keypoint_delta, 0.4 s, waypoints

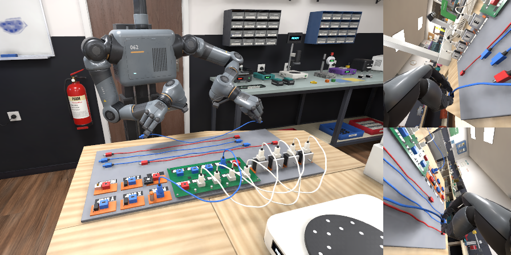R -180 362 760, -58 79 -19, -5 -27 -96, 1, tips 15 34 123, 24 58 124, 6 45 63, -14 43 56. L 290 360 896, 58 81 12, -54 27 79, 1, tips 15 -34 123, 24 -57 125, 6 -45 63, -14 -43 56. Base. Camera 444, 0 41 91, 100 1 0

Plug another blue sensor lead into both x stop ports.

R448432429578536510571540519t503510497i499490496m500500500r500500500 L490436464415537460418541473t504489497i499511496m500500501r500500500 B500500500
